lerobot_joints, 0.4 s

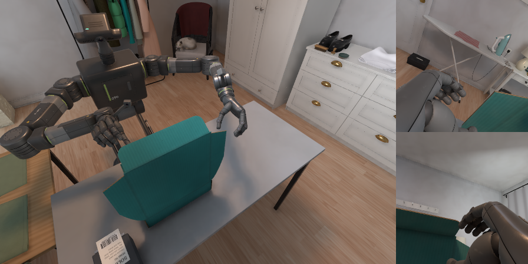R joints 96 40 -82 120 -19 -81 109, 611 -115 350, 95 17 -25, 29 -32 90, 52, tips 15 13 124, 20 80 125, 4 80 125, -12 81 121, -28 83 109. L joints 103 53 -80 83 76 -35 89, 710 227 294, 42 -79 -44, -88 -47 0, 52, tips 15 -13 124, 21 -80 125, 4 -80 125, -13 -81 121, -28 -83 109. Torso joints 190. Base. Camera 1069 -138 782, -59 38 -71, 56 83 -1
{"right_j1.pos": 95.5, "right_j2.pos": 40.4, "right_j3.pos": -82.5, "right_j4.pos": 119.5, "right_j5.pos": -19.1, "right_j6.pos": -81.1, "right_j7.pos": 109.3, "right_grip.pos": 55, "right_thumb_x.pos": 15.1, "right_thumb_y.pos": 12.9, "right_thumb_z.pos": 124.1, "right_index_x.pos": 20.5, "right_index_y.pos": 80.4, "right_index_z.pos": 125.2, "right_middle_x.pos": 3.9, "right_middle_y.pos": 80.3, "right_middle_z.pos": 125.2, "right_ring_x.pos": -12.2, "right_ring_y.pos": 81.5, "right_ring_z.pos": 121.2, "right_little_x.pos": -27.5, "right_little_y.pos": 82.7, "right_little_z.pos": 109.3, "left_j1.pos": 102.5, "left_j2.pos": 52.7, "left_j3.pos": -80.0, "left_j4.pos": 83.4, "left_j5.pos": 75.7, "left_j6.pos": -34.5, "left_j7.pos": 89.1, "left_grip.pos": 54, "left_thumb_x.pos": 15.0, "left_thumb_y.pos": -13.3, "left_thumb_z.pos": 124.3, "left_index_x.pos": 21.1, "left_index_y.pos": -79.8, "left_index_z.pos": 125.3, "left_middle_x.pos": 3.8, "left_middle_y.pos": -80.4, "left_middle_z.pos": 125.3, "left_ring_x.pos": -12.8, "left_ring_y.pos": -81.3, "left_ring_z.pos": 121.5, "left_little_x.pos": -27.6, "left_little_y.pos": -82.9, "left_little_z.pos": 109.0, "t1.pos": 189.5, "forward.pos": 0.0, "left.pos": 0.0, "turn_left.pos": 0.0}

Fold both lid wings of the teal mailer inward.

{"right_j1.pos": 97.6, "right_j2.pos": 49.1, "right_j3.pos": -76.5, "right_j4.pos": 121.0, "right_j5.pos": 1.4, "right_j6.pos": -72.8, "right_j7.pos": 112.2, "right_grip.pos": 55, "right_thumb_x.pos": 15.2, "right_thumb_y.pos": 12.1, "right_thumb_z.pos": 124.3, "right_index_x.pos": 20.5, "right_index_y.pos": 80.4, "right_index_z.pos": 125.2, "right_middle_x.pos": 3.9, "right_middle_y.pos": 80.2, "right_middle_z.pos": 125.2, "right_ring_x.pos": -12.3, "right_ring_y.pos": 81.3, "right_ring_z.pos": 121.2, "right_little_x.pos": -27.6, "right_little_y.pos": 82.4, "right_little_z.pos": 109.2, "left_j1.pos": 104.2, "left_j2.pos": 51.7, "left_j3.pos": -80.2, "left_j4.pos": 82.6, "left_j5.pos": 76.4, "left_j6.pos": -37.6, "left_j7.pos": 88.1, "left_grip.pos": 54, "left_thumb_x.pos": 15.2, "left_thumb_y.pos": -13.0, "left_thumb_z.pos": 124.3, "left_index_x.pos": 21.1, "left_index_y.pos": -79.7, "left_index_z.pos": 125.5, "left_middle_x.pos": 3.8, "left_middle_y.pos": -80.9, "left_middle_z.pos": 125.5, "left_ring_x.pos": -12.8, "left_ring_y.pos": -81.1, "left_ring_z.pos": 121.4, "left_little_x.pos": -27.7, "left_little_y.pos": -82.6, "left_little_z.pos": 109.7, "t1.pos": 189.0, "forward.pos": 0.1, "left.pos": 0.0, "turn_left.pos": 0.0}
